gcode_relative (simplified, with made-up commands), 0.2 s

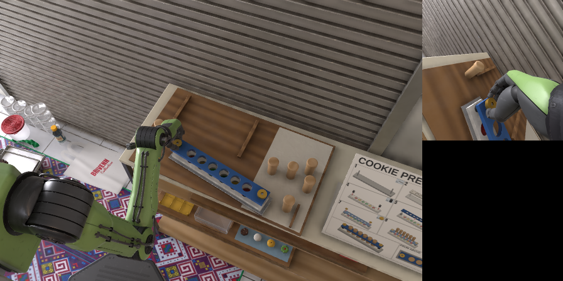R 495 -233 97, 3 -26 -97, 99 12 0, 21, tips 13 29 124, 24 64 125, 6 66 124, -10 41 58. Base. Camera -133 -541 1210, 50 15 -85, 22 -97 -4

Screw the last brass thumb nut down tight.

G91 G1 X0.5 Y-1.1 Z-0.6 A4.5 B0.6 C-6.4 S6.0
M100 (thumb) 0.7 1.1 0.0
M100 (index) 0.0 -1.1 0.1
